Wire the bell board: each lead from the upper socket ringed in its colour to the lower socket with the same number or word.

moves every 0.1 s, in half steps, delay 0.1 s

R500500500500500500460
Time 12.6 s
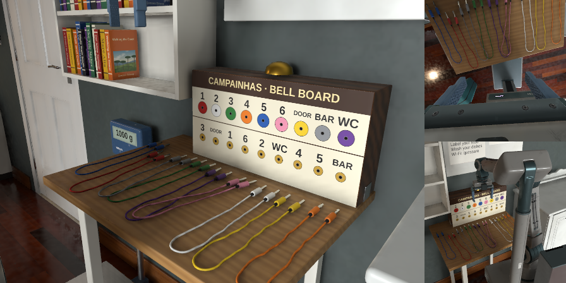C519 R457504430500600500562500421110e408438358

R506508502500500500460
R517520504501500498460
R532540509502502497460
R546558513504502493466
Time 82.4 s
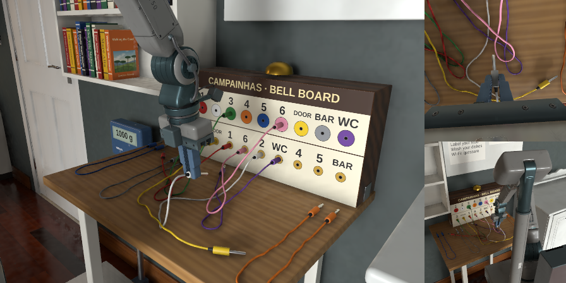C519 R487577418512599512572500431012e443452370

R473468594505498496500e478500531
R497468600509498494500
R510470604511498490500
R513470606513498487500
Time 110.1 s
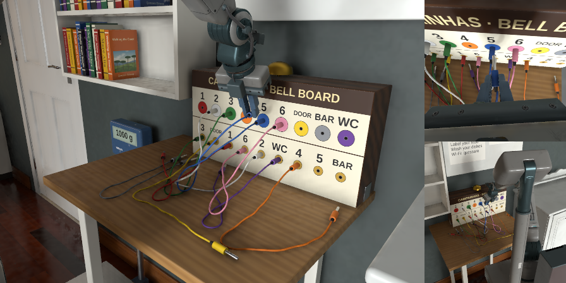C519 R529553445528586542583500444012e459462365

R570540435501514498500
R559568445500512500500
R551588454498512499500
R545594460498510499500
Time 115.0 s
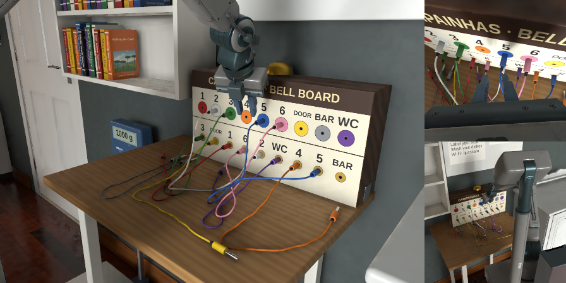C519 R517554458519582553593501464024e460464366

R405502563506476499500
R406500561506476499500
R406500561506476499500
R407506559504476500500
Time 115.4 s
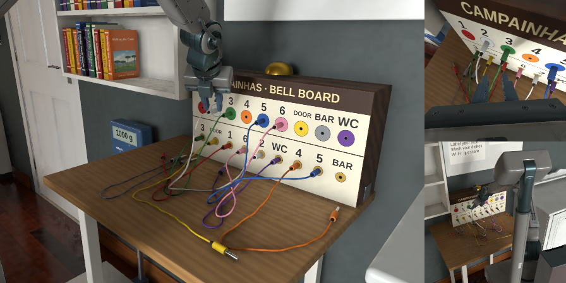C519 R497554472510580559598501481024e458463370

R407512559504478500500
R414530556503480499500
R421554549504480498500
R433572542506482499500
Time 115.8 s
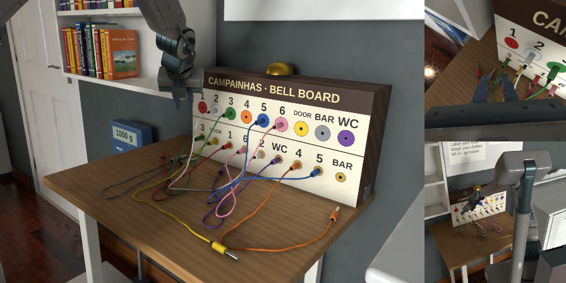C519 R477559485501578562600501498024e458467379

R443576537504486500500
R453564529503488499500
R465546521
R481526511500496500500
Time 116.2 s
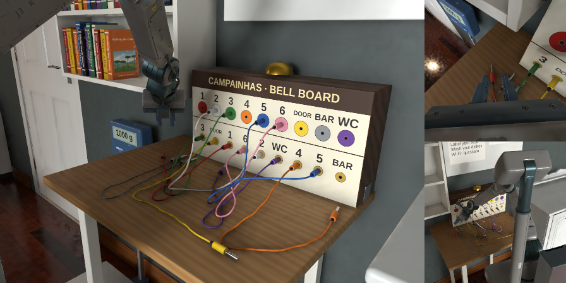C519 R466573492495577564600500508024e461475385

R492510505
R500502500500500500500
hold
hold
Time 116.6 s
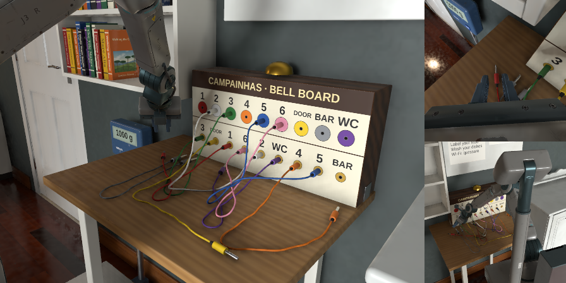C519 R464576493494577564600500509024e461477388

R500514504
R499532509
R499556513
R499572513
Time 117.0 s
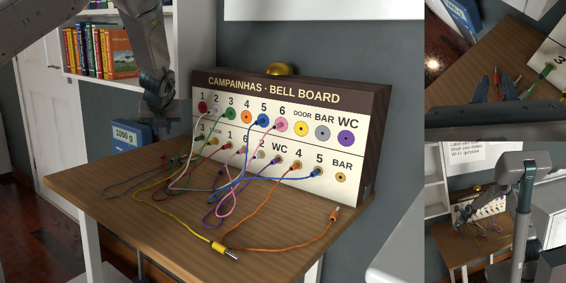C519 R464580494494577564600500509024e461479390

R498574515
R499566513
R501550510
R498534506
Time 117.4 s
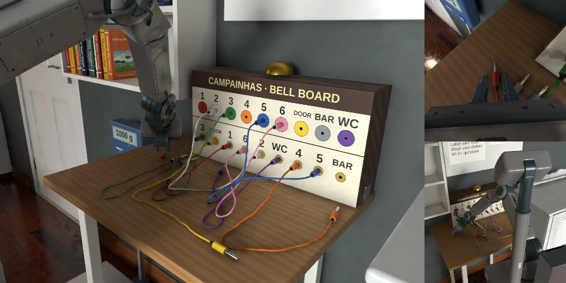C519 R463596498494577564600500509024e464492398

R501516503
hold
hold
R500500500500500500476
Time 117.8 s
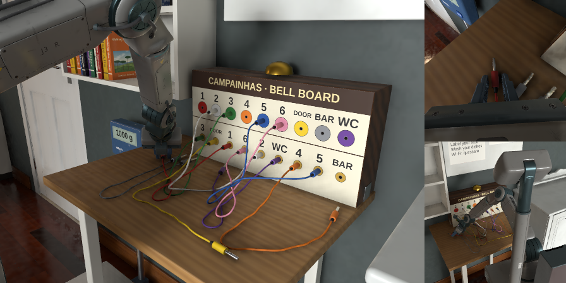C519 R463600498494577564600500509024e464494398

R500500500
hold
hold
hold
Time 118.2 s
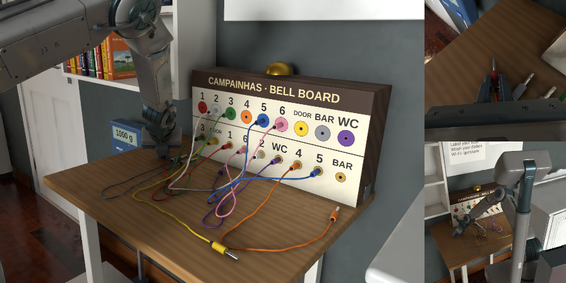C519 R463600498494577564600500509013e464494398

hold
R504484498
R507466493500502500500
R512450484500506500500
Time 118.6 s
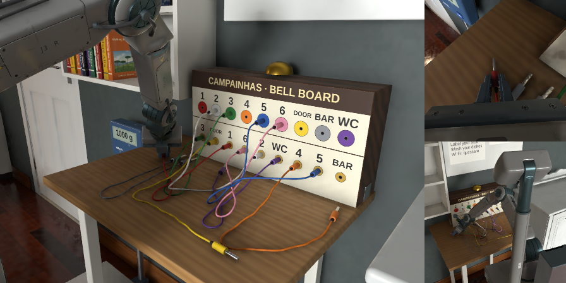C519 R464597498494577564600500509013e464493398

R516442479500510500500
R512446484498520499500
R507454493498530499500
R503460499500534500500
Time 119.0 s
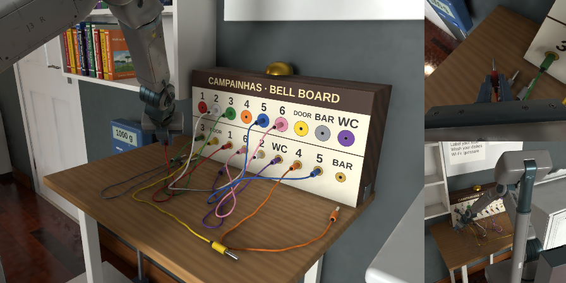C519 R467585494504577564600500494013e456478396

R506464499500534500500
R512468496500534500500
R513470494498534499500
R516472494499536497500
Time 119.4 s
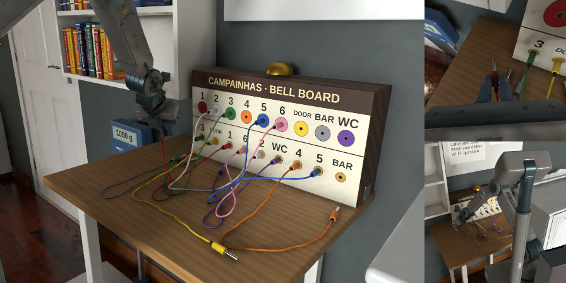C519 R469579494518577561596501472013e443471400

R516472494499536497500
R517470492500534500500
R521468490500534500500
R526464488498534499500
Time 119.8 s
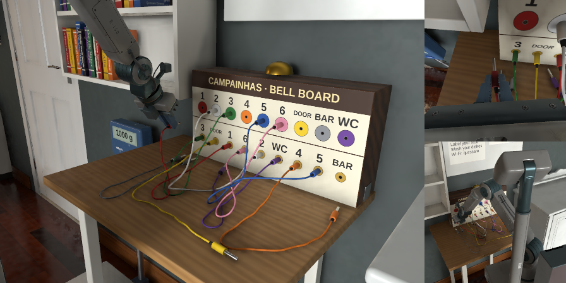C519 R473571492535577554583501445013e420465407

R528458490499530497500
R538450493501518498500
R545452496500506500500
R542476505
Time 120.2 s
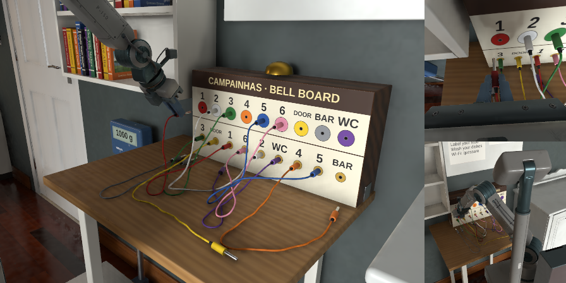C519 R479562490543576548574501433013e410464409

R528502516
R513510513
R505504503
hold
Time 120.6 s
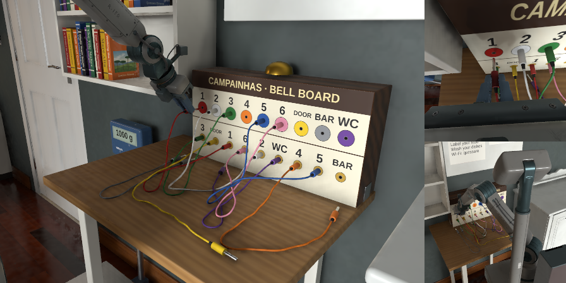C519 R485561492543577548575500433013e414466410

hold
R505502508501502498500
R511500512505502496500
R514500516
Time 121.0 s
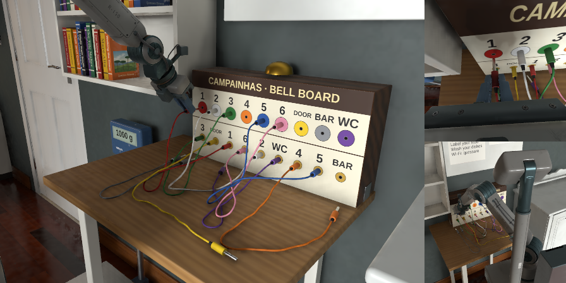C519 R485562493544576548574500433013e414466410

R516500515503502499500
R515500517
R518500521500500500500
R519500522
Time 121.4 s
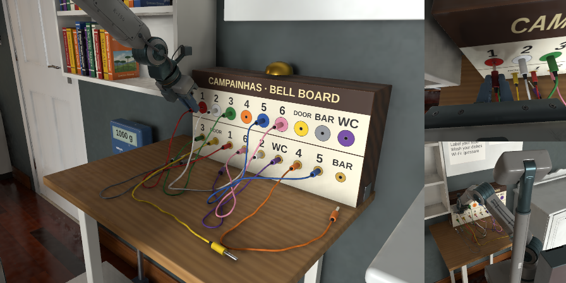C519 R489562497545575549573501432013e415469412

R523500524
R525500528
R527500532
R520500525
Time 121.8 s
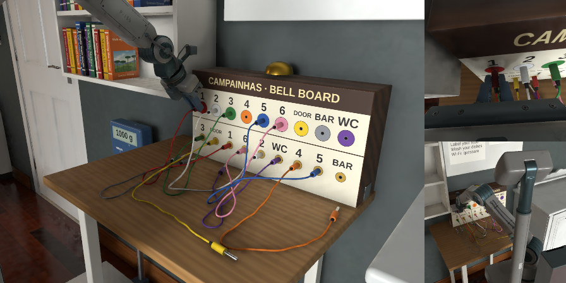C519 R492561500543576548574501432013e418473415

hold
R508500510
R502500504
R501500503
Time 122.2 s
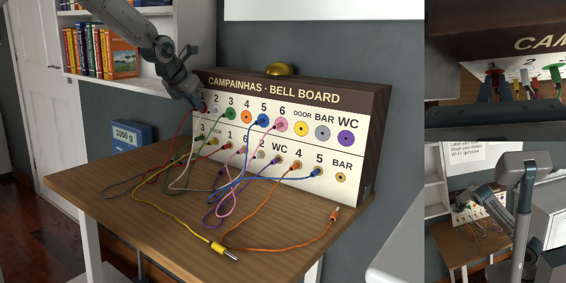C519 R492562500543576548574501432013e418473415

hold
hold
R502500501502500497511
hold
hold
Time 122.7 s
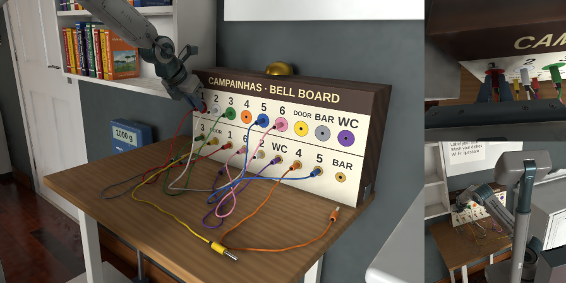C519 R492562500544575549574500433024e417473415

hold
R498494496
R490482489
R475482477499500502483
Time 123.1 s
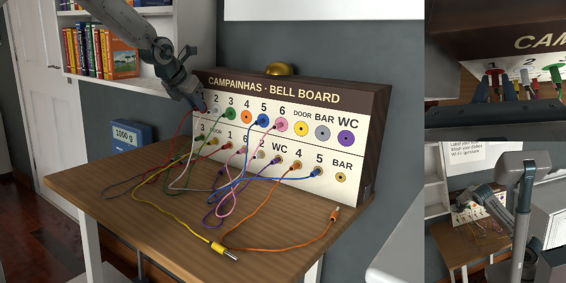C519 R491561500545575549574500432024e416471413

R455492466498500503500
R444518464490500508500
R443548471481498514500
R446566477478498519500
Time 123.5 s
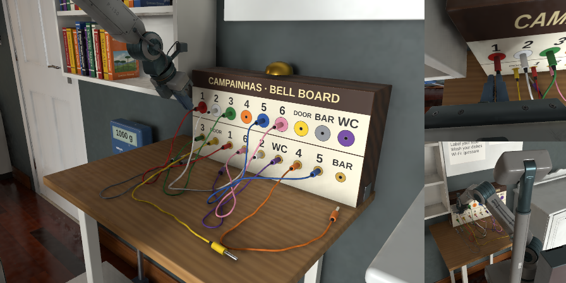C519 R481562493541579546574500433003e411467411

R452566479478498519500
R459554483483498515500
R470538488489498510500
R484522492494500506500
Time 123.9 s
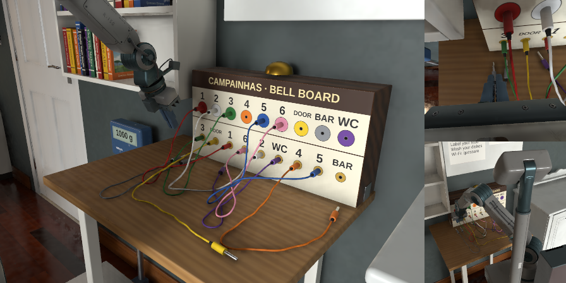C519 R472574489531588535575500434003e411470414

R493508496
hold
R500500500
hold
R502508501500500500521
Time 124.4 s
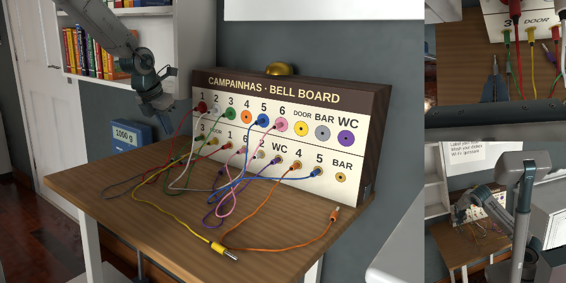C519 R470577488529590533575500434003e411471415

R504522505500498500500
R506544509
R510566511
R511574512500498500500
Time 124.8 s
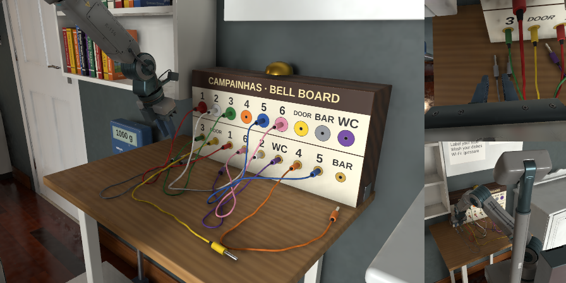C519 R471582489528590533576500434024e412474417

R511570512
R509558508
R506544506
R505526503
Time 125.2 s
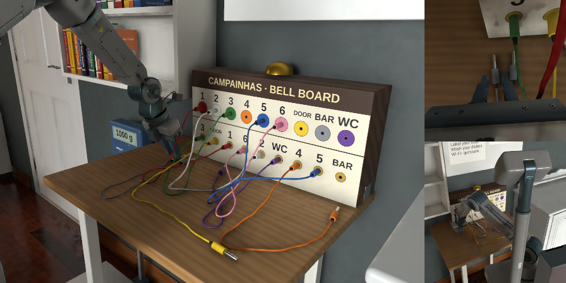C519 R473598492528590533576500435024e418486423

hold
hold
R497500501502500501476
hold
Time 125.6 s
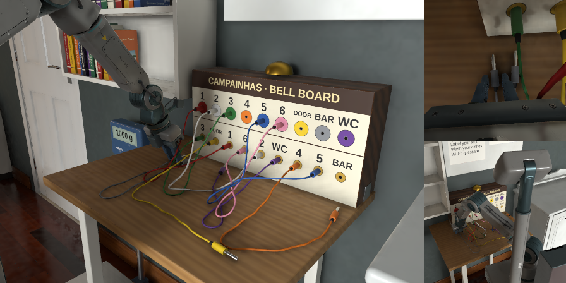C519 R474600492528590533576500435023e419486423

R500500500500500500500
hold
hold
hold
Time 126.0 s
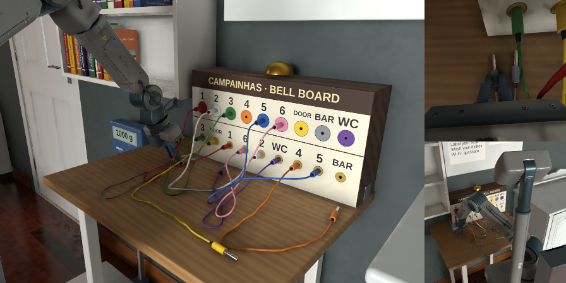C519 R474600492528590534576500435012e419486423

R502482497
R502460494
R504432491
R505412489
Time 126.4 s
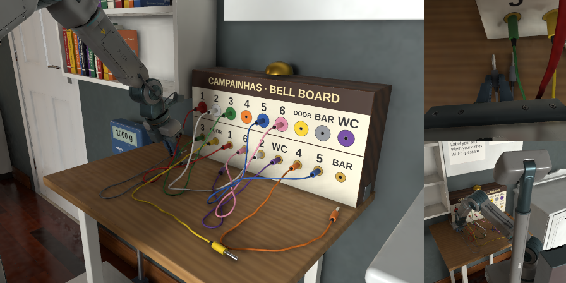C519 R474592491528590534576501435012e418481420

R505400492
R502392497
R501390498e468454468
R505392496e473458468
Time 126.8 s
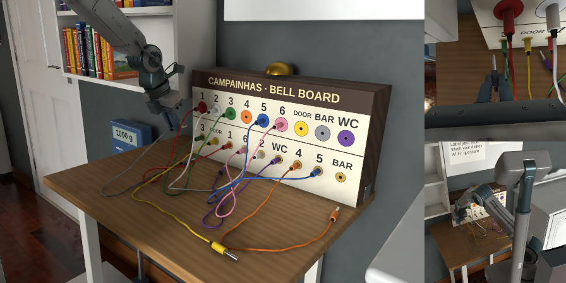C519 R475572490528590534576501435012e415471414

R525410480e497462465
R549432460e518466461
R570464443500502500500e538474463
R579490432e548482466
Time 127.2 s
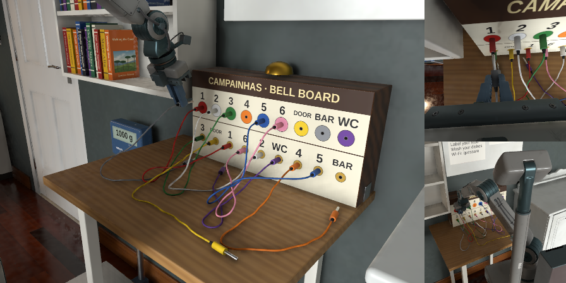C519 R484554482528590534576501435012e415462404

R584502428e552488467
R584500428
R584500428
R582500427
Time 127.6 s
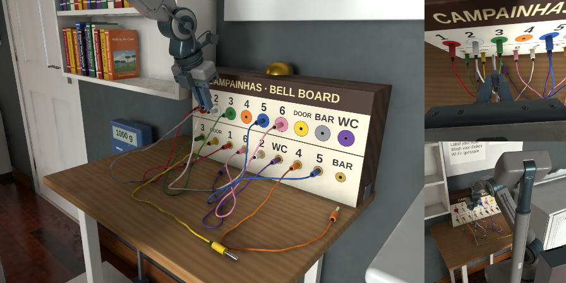C519 R502554466528590533576500435012e427459397

R582500427
R584500428500502500500
R584500428
R584500428
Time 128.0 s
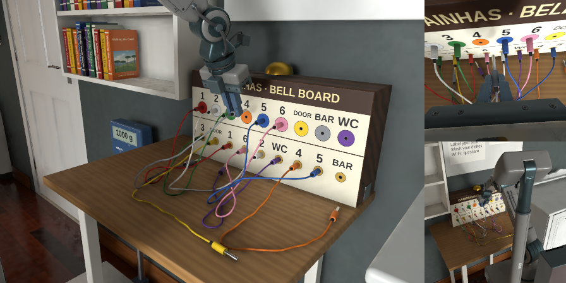C519 R518554452529590533575500434012e436460391

R582502427
R582506427
R579524432
R574542436e556534483
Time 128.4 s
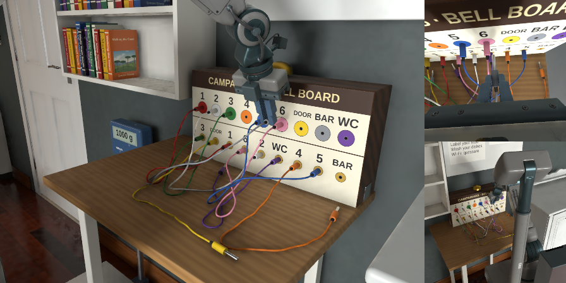C519 R536555437529590533575500434012e448462384

R568560442500502500500e558542487
R563568446
R563572446
R562572447
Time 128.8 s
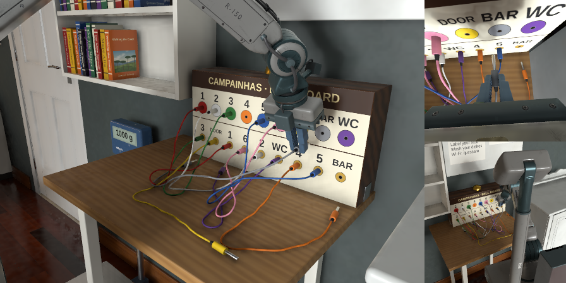C519 R553571422529590533575500433012e464474378

R559572457
R551568473
R540548497
R526526514
